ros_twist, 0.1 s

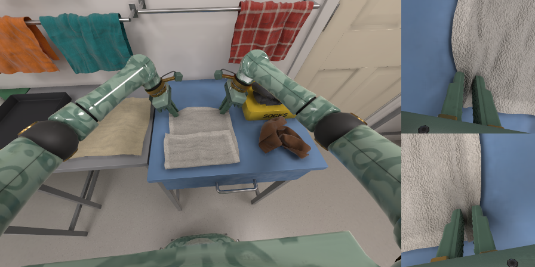R 607 -136 818, 1 35 -94, 100 -1 1, 12. L 609 60 818, 0 -35 -94, -100 -1 0, 12. Base. Head -5 55. Camera 172 -6 1281, 57 -5 -82, -9 -100 0

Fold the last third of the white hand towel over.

right_twist: {linear: {x: -0.014, y: 0.001, z: 0.000}, angular: {x: 0.00, y: 0.00, z: 0.04}}
right_gripper: {position: 0.008}
left_twist: {linear: {x: -0.014, y: 0.000, z: 0.000}, angular: {x: 0.00, y: 0.00, z: 0.00}}
left_gripper: {position: 0.008}
cmd_vel: {linear: {x: 0.000, y: 0.000}, angular: {z: 0.00}}
head: {pan: 0.00, tilt: 0.00}
